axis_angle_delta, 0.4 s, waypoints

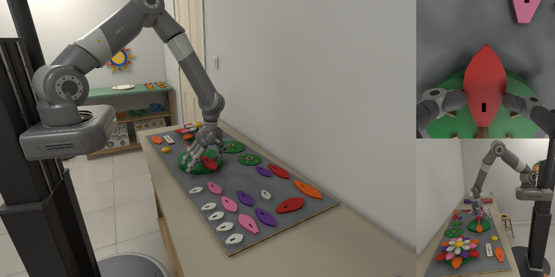R 510 147 58, -6 11 -99, -96 -28 3, 44, tips 0 -36 160, 30 109 169, 0 31 160, -30 105 172. Base. Camera 362 -762 563, 15 91 -39, 98 -18 -3

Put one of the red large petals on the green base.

position: 0.0 -0.1 -0.4; rotation: -0.03 -0.01 -1.00 0.8; gripper: 2.9; thumb: 0.0 0.2 -0.1; index: 0.0 0.0 0.0; middle: 0.0 -0.4 -0.2; ring: 0.0 0.0 0.0
base: 0.0 0.0 0.0
